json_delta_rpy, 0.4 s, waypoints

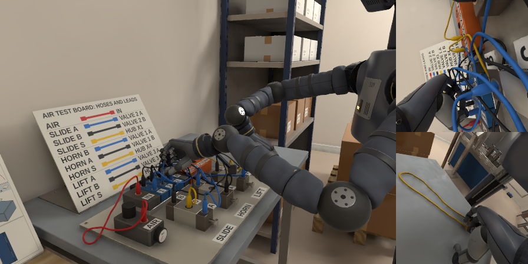R 410 -113 849, 0 0 -100, -100 -6 0, 36, tips 16 11 112, 15 82 113, 6 44 74, -10 40 66, -21 39 60. L 703 195 925, 73 41 -55, -50 86 -3, 0, tips 18 -35 107, 19 -55 109, 6 -45 63, -10 -42 56, -22 -42 51. Base. Camera 448 938 1251, 18 -95 -25, -98 -19 0

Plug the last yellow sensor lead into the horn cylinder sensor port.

{"right": {"position": {"x": 10.1, "y": 18.8, "z": 6.0}, "rotation": {"roll": 0.0, "pitch": -0.1, "yaw": 0.0}, "grip": 0.25, "thumb": {"thumb_x": 1.0, "thumb_y": 12.0, "thumb_z": -6.0}, "index": {"index_x": 1.0, "index_y": -11.0, "index_z": -6.0}, "middle": {"middle_x": 0.0, "middle_y": 0.0, "middle_z": 0.1}, "ring": {"ring_x": 0.0, "ring_y": -0.1, "ring_z": 0.0}, "little": {"little_x": 0.2, "little_y": 0.0, "little_z": 0.0}}, "left": {"position": {"x": 0.0, "y": 1.0, "z": -5.2}, "rotation": {"roll": 0.1, "pitch": 0.1, "yaw": 0.0}, "thumb": {"thumb_x": 2.9, "thumb_y": -22.0, "thumb_z": -14.2}, "index": {"index_x": 5.3, "index_y": 20.6, "index_z": -15.7}, "middle": {"middle_x": 0.0, "middle_y": 0.0, "middle_z": 0.1}, "ring": {"ring_x": -0.5, "ring_y": 0.7, "ring_z": 0.7}, "little": {"little_x": 0.7, "little_y": 0.8, "little_z": 0.4}}}
